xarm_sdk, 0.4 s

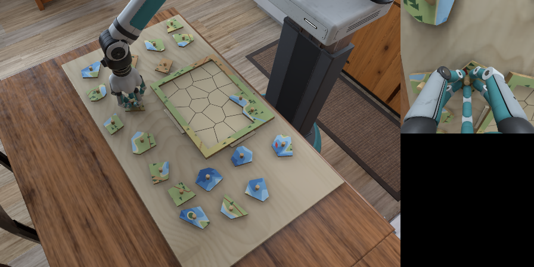R 723 -87 38, 0 0 -100, -77 64 0, 24, tips 0 -20 147, 19 -7 147, 12 16 146, -12 16 147, -19 -6 146. Base. Camera 893 624 907, -28 -45 -85, -83 55 -1
arm.set_servo_cartesian([722.7, -86.9, 38.3, 180.0, -0.3, -129.6])
arm.set_gripper_position(129)
arm.move_thumb(0.0, -19.9, 146.6)
arm.move_index(19.0, -6.5, 146.8)
arm.move_middle(11.9, 16.1, 146.5)
arm.move_ring(-12.0, 16.3, 147.0)
arm.move_little(-18.9, -5.7, 146.4)
base.move(0.0, 0.0, 0.0)

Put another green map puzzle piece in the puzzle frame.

arm.set_servo_cartesian([723.2, -85.4, 36.7, 180.0, -0.3, -129.6])
arm.set_gripper_position(58)
arm.move_thumb(0.0, -12.9, 146.7)
arm.move_index(11.4, -3.9, 146.0)
arm.move_middle(8.1, 11.1, 146.6)
arm.move_ring(-6.7, 9.7, 146.3)
arm.move_little(-13.0, -4.5, 146.5)
